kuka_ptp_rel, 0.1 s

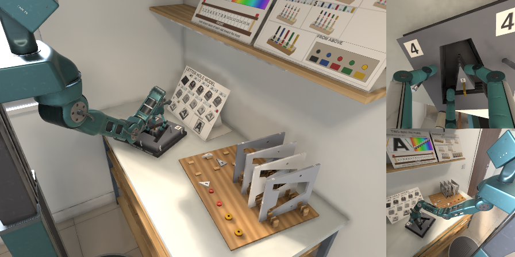R joints -36 41 68 29 -74 148, 496 391 909, -8 10 -99, -33 -94 -7, 63, tips 0 -40 152, 35 20 153, -34 20 153. Torso joints 684. Base. Camera 55 -792 1713, 42 72 -55, 87 -50 1

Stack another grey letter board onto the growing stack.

PTP_REL {A1 0.16, A2 0.10, A3 0.34, A4 0.03, A5 -0.46, A6 0.08}
GRIP(63.4)
